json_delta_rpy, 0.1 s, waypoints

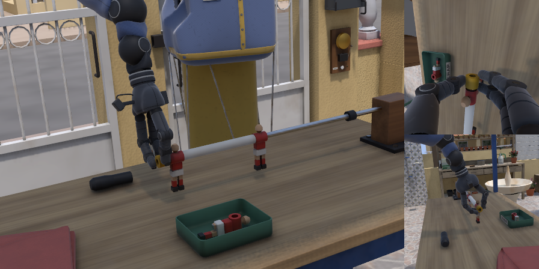R 1008 -307 921, 34 14 -93, -87 -34 -37, 23, tips 0 -22 176, 15 23 178, -15 23 178. Camera 2247 -328 1378, -95 9 -31, 12 99 -7

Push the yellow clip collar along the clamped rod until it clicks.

{"arm": {"position": {"x": -8.5, "y": 24.5, "z": -0.9}, "grip": 0.04, "thumb": {"thumb_x": 0.0, "thumb_y": 37.0, "thumb_z": -20.0}, "index": {"index_x": 0.0, "index_y": -31.0, "index_z": -14.0}, "middle": {"middle_x": 0.0, "middle_y": -32.0, "middle_z": -15.0}}}
